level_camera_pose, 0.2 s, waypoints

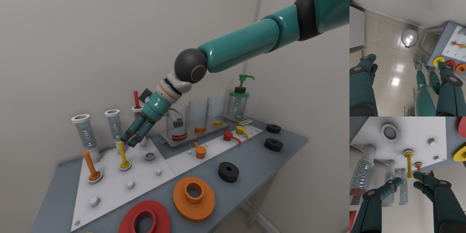R -121 180 277, -66 75 -1, 1 -1 -100, 23, tips 0 -21 146, 12 19 147, -12 20 146. L -474 -74 -24, 0 100 0, 71 0 70, 126, tips 0 75 145, 12 -74 147, -12 -74 147. Base. Head -45 24. Camera 295, 0 41 91, 100 0 0
R470545319434575499501499400023t500500500i500500500m500500500 L381481244500600500571500570126t500500500i500500500m500500500 B500500500 E500500

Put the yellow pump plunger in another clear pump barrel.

R468549318433575499501500400023t500501500 E501500
